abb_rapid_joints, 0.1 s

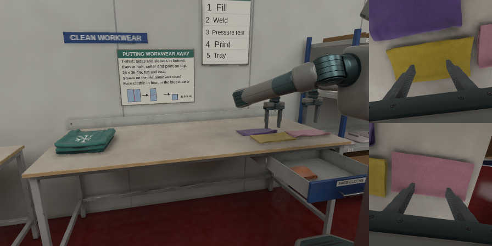R joints 70 34 -78 103 74 -95 66, 591 -161 897, 0 0 -100, 1 -100 0, 80. L joints 66 30 -74 102 71 -97 69, 586 129 884, -1 0 -100, 1 -100 0, 80. Torso joints 743. Base. Camera -725 997 1285, 95 -19 -24, -20 -98 -2
T_ROB_R: MoveAbsJ [70.3,34.4,-77.5,103.2,74.1,-94.7,66.0], vmax, fine, tool0;
T_ROB_R: g_MoveTo 80.4;
T_ROB_L: MoveAbsJ [66.4,30.2,-74.0,102.0,70.9,-97.5,68.6], vmax, fine, tool0;
T_ROB_L: g_MoveTo 80.3;
Set_torso [743.3];
Set_base [0.0,0.0,0.0];

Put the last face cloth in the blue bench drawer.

T_ROB_L: MoveAbsJ [64.1,30.2,-75.0,101.2,68.1,-95.1,68.3], vmax, fine, tool0;
